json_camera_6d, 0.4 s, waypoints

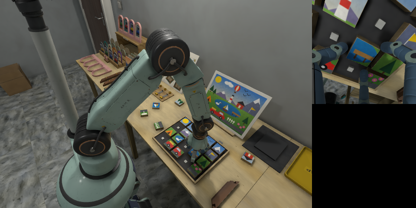R 201 249 838, 4 73 69, 61 52 -59, 66, tips 0 -41 146, 36 21 147, -36 20 146. Base. Camera 805, -4 -73 -69
{"arm": {"position": [0.201, 0.249, 0.838], "rotation": [0.788, -0.447, 0.424, 0.615, 0.523, -0.590], "gripper": 0.066, "thumb": [0.000, -0.041, 0.146], "index": [0.036, 0.021, 0.147], "middle": [-0.036, 0.020, 0.146]}, "base": [0.000, 0.000, 0.000]}

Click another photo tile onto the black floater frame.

{"arm": {"position": [0.194, 0.231, 0.830], "rotation": [0.777, -0.456, 0.434, 0.628, 0.515, -0.583], "gripper": 0.066, "thumb": [0.000, -0.041, 0.146], "index": [0.035, 0.021, 0.147], "middle": [-0.035, 0.020, 0.146]}, "base": [0.000, 0.000, 0.000]}
